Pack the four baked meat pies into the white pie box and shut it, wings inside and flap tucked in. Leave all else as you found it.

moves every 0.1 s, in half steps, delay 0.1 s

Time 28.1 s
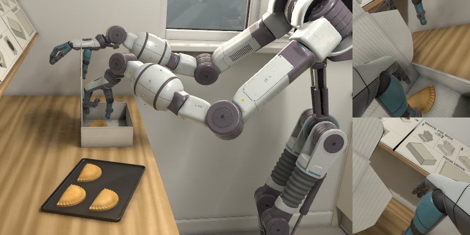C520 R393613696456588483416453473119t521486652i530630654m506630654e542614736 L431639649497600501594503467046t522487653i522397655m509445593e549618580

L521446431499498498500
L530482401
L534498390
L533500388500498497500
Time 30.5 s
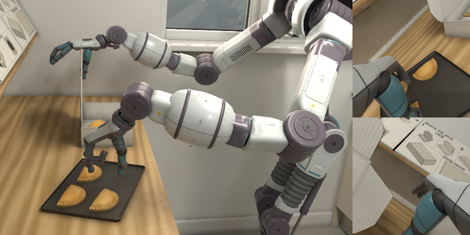C520 R393613695456588483416453473119t521486652i530630654m506630654e543614736 L460643521507600499597493477046t522487653i522397655m509445593e592603516

L515512421499496498500
L510508448
L504504476
hold
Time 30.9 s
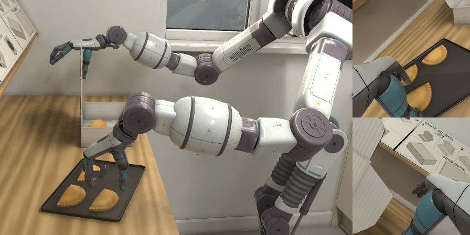C520 R393613695456588483416453473119t521486652i530630654m506630654e543614736 L462645509508600499597492479046t522487653i522397655m509445593e594601513

hold
hold
L497524500
L494546499
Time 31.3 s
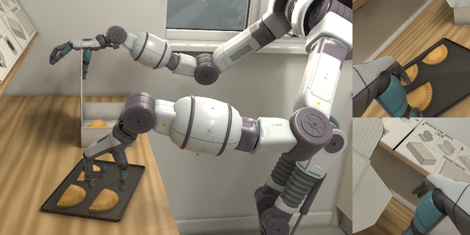C520 R393613696456588483416453473119t521486652i530630654m506630654e542614736 L462646509508600498597492479046t522487653i522397655m509445593e593602514

L496550501
L497530500
L500512500
L503506500
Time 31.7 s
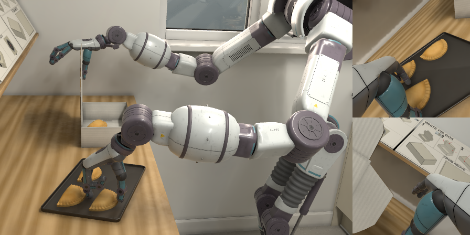C520 R393613696456588483416453473119t521486652i530630654m506630654e542614736 L461652509507600499597492479045t522487653i522398654m509445593e593604515

hold
Li500499500
Lt500498500i500502500
Lt500494500i500506500
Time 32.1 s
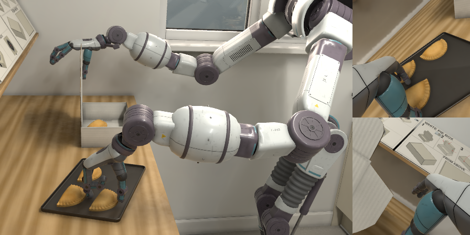C520 R393613696456588483416453473119t521486652i530630654m506630654e543614736 L461653509507600499597493479045t521487653i521397654m509445593e593604515

Lt500491500i500509500
Lt500489500i501512500
Lt500489500i501512500
Lt500490500i501511500
